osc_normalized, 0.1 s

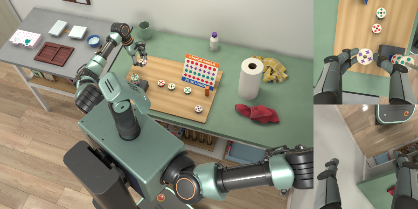R 374 -356 154, 0 0 -100, 0 100 0, 126, tips 0 -75 146, 12 74 147, -12 74 147. L 513 505 142, 17 -28 -95, -87 -49 -1, 30, tips 0 24 145, 12 -23 146, -12 -24 146. Base. Camera -185 -492 1516, 33 45 -83, 68 -72 -12

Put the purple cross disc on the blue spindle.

[0.000, 0.000, 0.000, 0.000, 0.000, 0.000, -1.00, 0.000, 0.000, 0.000, 0.000, 0.000, 0.000, 0.000, 0.000, 0.000, -0.089, -0.031, 0.103, 0.005, 0.002, -0.171, 0.75, 0.000, 0.000, 0.000, 0.000, 0.000, 0.000, 0.000, 0.000, 0.000, 0.000, 0.000, 0.000]
